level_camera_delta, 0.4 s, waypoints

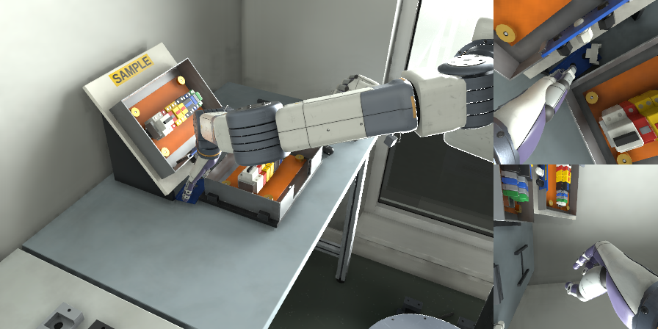R 272 646 1234, -33 37 87, -89 -43 -16, 17, tips 15 24 124, 15 69 126, 7 43 74, -10 41 66, -22 39 59. L -65 791 979, 49 86 -11, 79 -49 -36, 30, tips 56 -104 74, 27 -144 96, 7 -153 102, -18 -145 98, -39 -121 88. Base. Camera 837, 0 59 81, 100 0 0

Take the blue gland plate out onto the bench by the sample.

R500500500500500500499t500500500i500500500m500500500l500500500 L496500485499499499500t500500500i500500500m497500501r500500501l500498497 B500500500
